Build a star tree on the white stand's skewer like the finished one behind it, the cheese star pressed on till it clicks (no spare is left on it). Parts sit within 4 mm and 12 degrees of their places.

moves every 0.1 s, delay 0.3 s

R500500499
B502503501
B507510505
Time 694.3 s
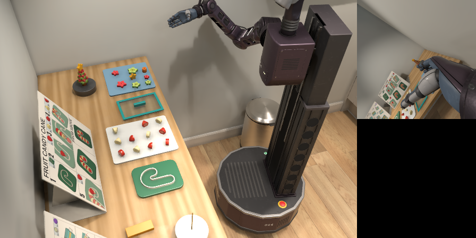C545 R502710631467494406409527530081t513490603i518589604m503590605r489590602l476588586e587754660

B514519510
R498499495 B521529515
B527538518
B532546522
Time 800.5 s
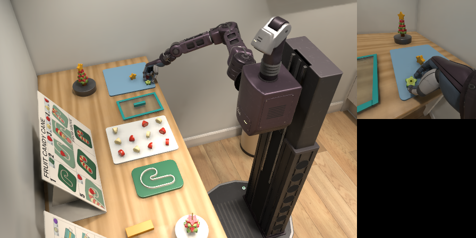C545 R465772595474581447410500543014t513521604i513557605m505537562r492534555l482533550e560714607

Ri500497500
Rt500504500i500495500
Rt500505500i500494500
Rt500501500i500499500
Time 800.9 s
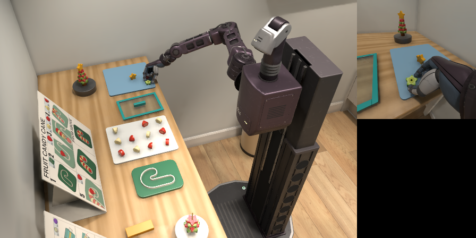C545 R465772595474581447410500543013t513521604i513557605m505537562r492534555l482533550e560714607

Rt500506498i500495498l500500499
R500500499t500510497i501491497m500500497r500500498l500500498
Rt501512496i502489496
Rr500500498l501500498
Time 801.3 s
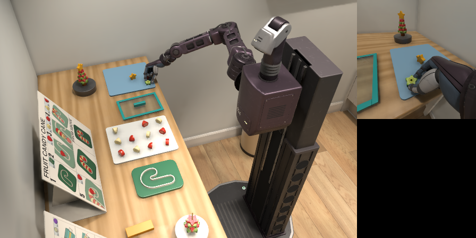C545 R465772595474581447410500543009t513524605i513554606m506536562r492534555l482533550e560714607

Rt501512497i502488496m500500497r500500498l501500498
Rr500500498
Rm500500497r500500498l500500498
hold
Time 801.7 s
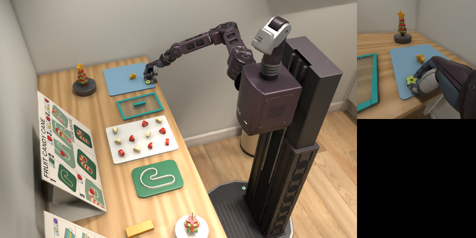C545 R465772595474581447410500543007t513525604i513553605m506537560r492534553l482533548e560714607

R500499498m500500497r500500498l500500498
R500495498
R500488498m500500498r500500498l500501498
R500477497
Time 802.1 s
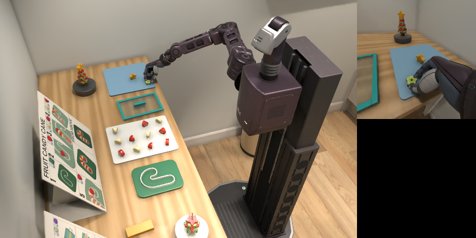C545 R465772595474581447410500543007t513526604i513553605m506537556r492534551l482533546e560714607

R500468494500499500500m500501499r500501498
R500462486500498500500
R500460477500497500500e506497500
R499465465500495500500
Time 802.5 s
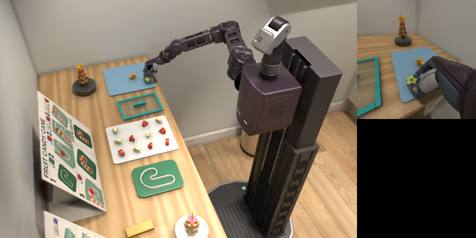C545 R465766595474581447410500543007t513526604i513553605m506537554r492534549l482534544e561712607

R499471455500493500500
R499481447500492500500
R498486443500492500500
R499488442500492500500
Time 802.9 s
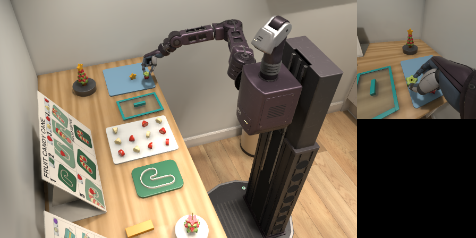C545 R465752585477581446408500539007t513526604i513553605m506538553r492535548l482534543e563710607

R500488441500491500500e477499498
R501490442499491500500e475501497
R502490442499491500500
R503490442500491500500
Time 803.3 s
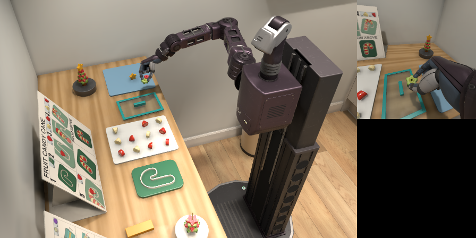C545 R464746563483581444404500528007t513526604i513553605m506538553r492535548l482534543e557708607

R504490442500491500500
R505491442500491500500
R505491442500492500500
R507492442500492500500
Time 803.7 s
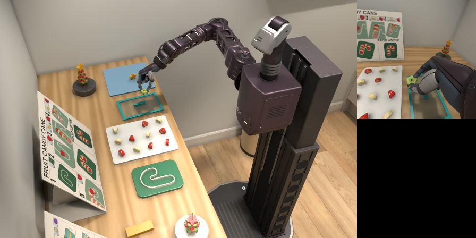C545 R465742539490581442401500516007t513526604i513553605m506538553r492535548l482534543e546707605

R508492442500491500500
R509492442500491500500
R510493442499491500500e458488471
R511494443499491500500e460488469
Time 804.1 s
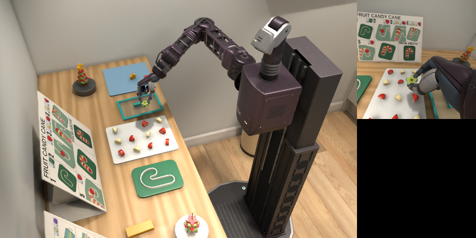C545 R468738516497581442400500505007t513526604i513553605m506538553r492535548l482534543e530704600

R513494443500491500500
R515495444500491500500
R515495444500491500500
R516496445500492500500
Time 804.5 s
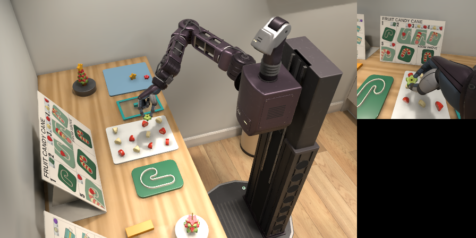C545 R472736493505581441400500492007t513526604i513553605m506538553r492535548l482534543e512700588

R518496444500492500500e471492451
R520497444500491500500e475493450
R522498445500491500500e479494449
R523499446499491500500e483498449
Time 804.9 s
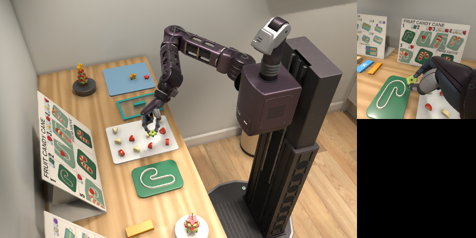C545 R478734471512581443402500480007t513526604i513553605m506538553r492535548l482534543e497698571

R523499447499492500500e487499449
R524499446500491500500e491498445
R525499446500491501500e495498445
R525499447499492501500e499499446
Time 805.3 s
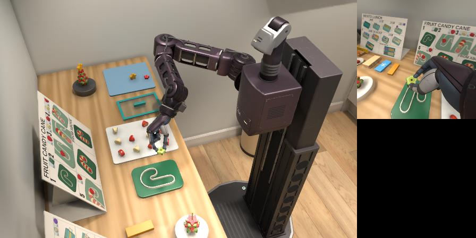C545 R487733449519581445405501468007t513526604i513553605m506538553r492535548l482534543e488695550

R525500447499492500500e502502447
R524500447500492500500e505500450
R524500447500491500500e509501449
R524499449500492500500e512501452
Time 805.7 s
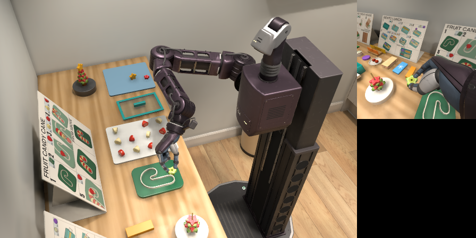C545 R496733427525581447410500457007t513526604i513553605m506538553r492535548l482534543e486694528

R523500452499492500500e514503455
R518505461499494501500e512511465
R513511471499495501500e509520474
R508514483e505522485
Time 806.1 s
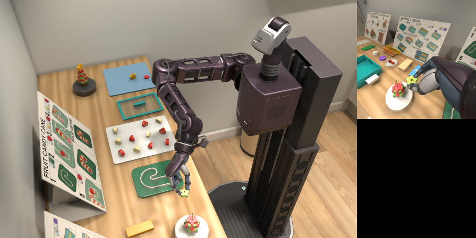C545 R506733406532581451415501447007t513526604i513553605m506538553r492535548l482534543e489695507

R503512493500499500500
R501507499
hold
hold
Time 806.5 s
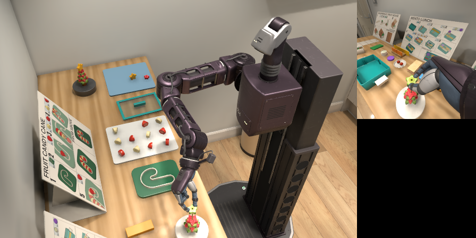C545 R511737395534581452419500442007t513526604i513553605m506538553r492535548l482534543e493701495

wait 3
R501500501
R501500502
hold
hold
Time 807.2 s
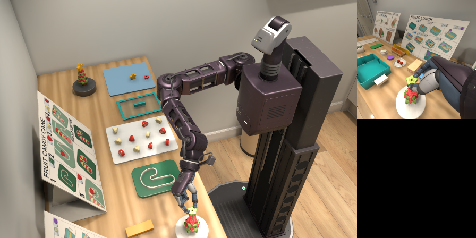C545 R511739395534581453419500442007t513526604i513553605m506538553r492535548l482534543e493702495

hold
R502500499
R502502499
R502504500
R501507500
R501509500
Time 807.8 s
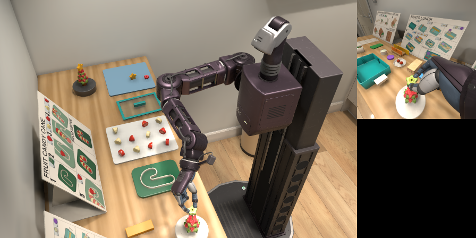C545 R511739396534581453419500442007t513526604i513553605m506538553r492535548l482534543e493702495

R501511500
R501517500e500518501
R501521500e501525500
R501519500e501522501
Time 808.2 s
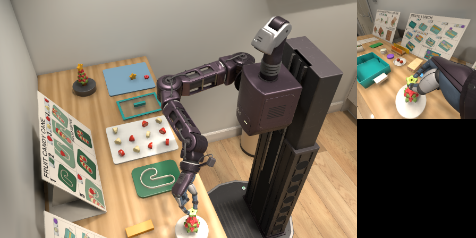C545 R511742396534581453419500442007t513526604i513553605m506538553r492535548l482534543e493704495

R501513500
hold
R501502500
hold
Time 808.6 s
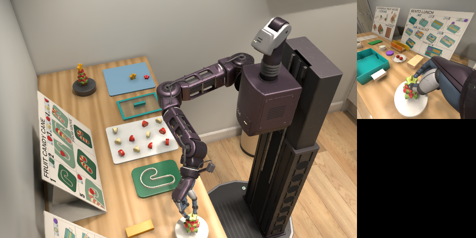C545 R511749396534581453419500441007t513526604i513553605m506538553r492535548l482534543e493712495

hold
Rt501506499i501494499
Rt499500500i500499500
Rt500498500i500502500
Rt500497500i500503500
hold
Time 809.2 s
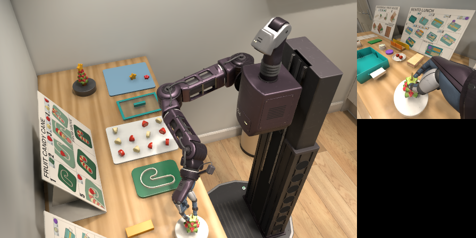C545 R511750396534581453419500442008t513525605i513553605m506538553r492535548l482534543e494713495

hold
Rt500499500m500499504r500499502l500500501
Rt500499500i500501500m500500505r500499505l500499504
R501497500t500496500i500504500m499500505
R501492500m499500505
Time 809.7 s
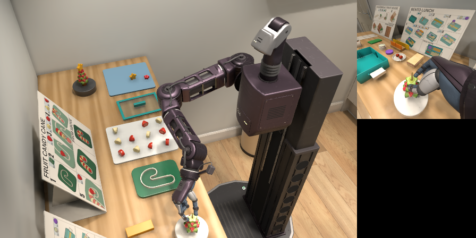C545 R511751396534581453419500442012t513522605i513556605m506538553r492535548l482534543e494713495

R501483500m500499503r500500502l500500501
R501472500m500499503l500500501
R501463500t500501500i500499500m500500502r500500502l500500501
R501456500l500500501
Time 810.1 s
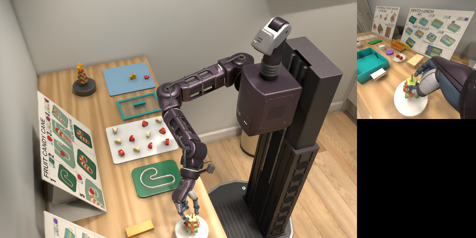C545 R511749396534581453419500442017t513519605i513560605m505537560r492534552l482533547e493713495

R500456502l501500501e500470501
R498460506500501500500r500500501l501500501e499463508
R495470516499503500500l500500501e496465517
R491481528499505500500l500500501
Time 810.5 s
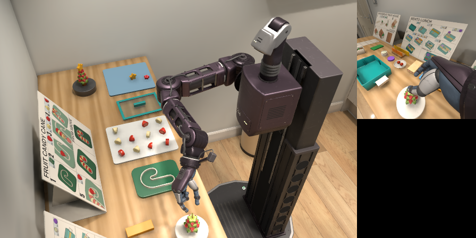C545 R511733396534581453419500442016t513519605i513559605m505536562r492533554l482533548e493705495

R486490540499507499500
R483495549499508499500
R481498554499509499500e488498550
R481498555500509499500
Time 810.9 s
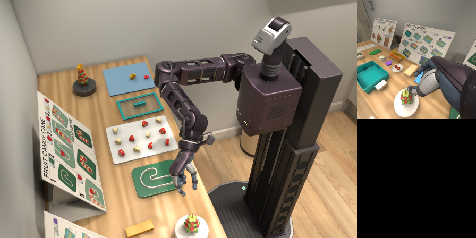C545 R508723404532581450416500446016t513519605i513559605m505537562r492533555l482533550e492692501

R481498555500510499500
R481498555500510500500
R481499555499510500500e502501556
R481499555499509500500
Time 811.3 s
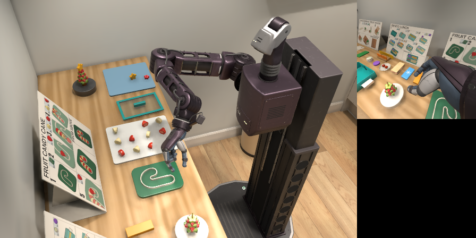C545 R500721425526579445410500457016t513519605i513559605m505537562r492533555l482533550e487692520

R482498555500509499500
R482498554500509499500
R482499553500510500500
R482499553499510500500e524505554
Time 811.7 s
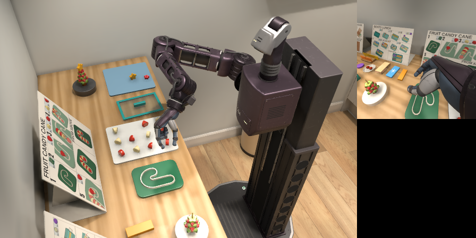C545 R492721448519578440405499469016t513519605i513559605m505537562r492533555l482533550e487693543

R483500554499509500500
R483501555499509500500
R485502554500509500500
R485503554500510500500
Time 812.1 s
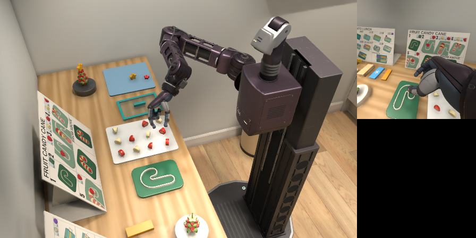C545 R484720470511577437401500483016t513519605i513559605m505537562r492533555l482533550e494695565

R486504554499510500500
R487506555499510500500
R488508556499510500500
R489508555500510500500
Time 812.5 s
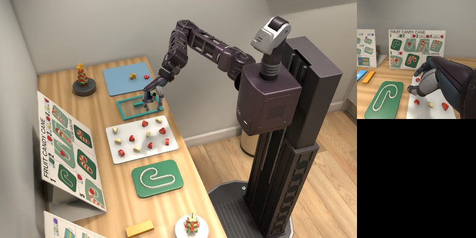C545 R477721492502576436400500496016t513519605i513559605m505537562r492533555l482533550e509699585

R490510555499509500500
R491511555499509500500
R492513555499510500500
R493513555500510500500
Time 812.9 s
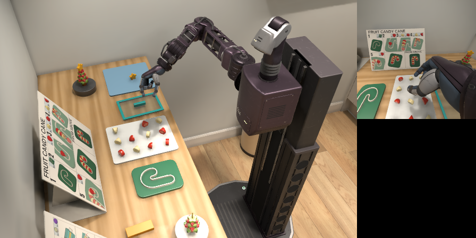C545 R472724515494575435400500510016t513519605i513559605m505537562r492533555l482533550e528703599

R494514554500509500500
R495516555499509500500e536504506
R496518554499510500500e532505504
R497519554499510501500e528503503
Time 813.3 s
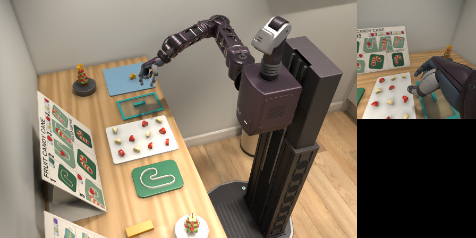C545 R469729538485574435403500522016t513519605i513559605m505537562r492533555l482533550e546704605

R498520553500509501500e524500501
R499521552500509500500e520500501
R500522551499509500500e516501500
R500523552499509500500e512503498
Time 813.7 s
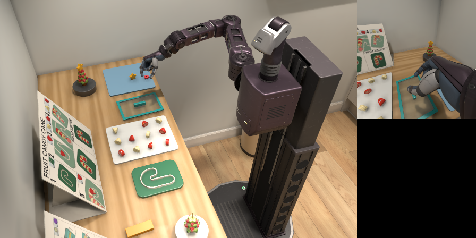C545 R467736560476573436406500535016t513519605i513559605m505537562r492533555l482533550e560705607

R502524552500509501500e510506499
R503524550500509501500
R503525549500509500500
R503525549500508500500
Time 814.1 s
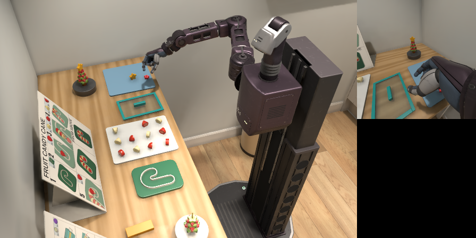C545 R467746582468572438411500546016t513519605i513559605m505537562r492533555l482533550e567706607

R503524545500507500500
R503520538500507501500
R502515528500505500500
R501509518500503500500
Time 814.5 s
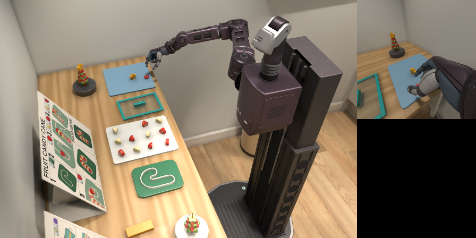C545 R468756603461571442417500556016t513519605i513559605m505537562r492533555l482533550e570710607

R501505509500502500500
R500502503
hold
hold
